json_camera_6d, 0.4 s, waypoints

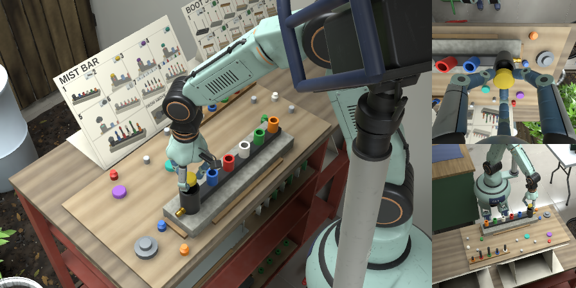R -67 81 1173, 0 69 73, -95 23 -22, 34, tips 0 -25 146, 21 12 146, -21 12 146. Base. Camera 1082, 0 -68 -73
{"arm": {"position": [-0.067, 0.081, 1.173], "rotation": [0.315, 0.690, -0.652, -0.949, 0.228, -0.217], "gripper": 0.034, "thumb": [0.000, -0.025, 0.146], "index": [0.021, 0.012, 0.146], "middle": [-0.021, 0.012, 0.146]}, "base": [0.000, 0.000, 0.000]}

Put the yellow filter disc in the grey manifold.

{"arm": {"position": [-0.067, 0.086, 1.177], "rotation": [0.315, 0.689, -0.653, -0.949, 0.232, -0.212], "gripper": 0.019, "thumb": [0.000, -0.016, 0.143], "index": [0.010, 0.005, 0.141], "middle": [-0.010, 0.006, 0.142]}, "base": [0.000, 0.000, 0.000]}
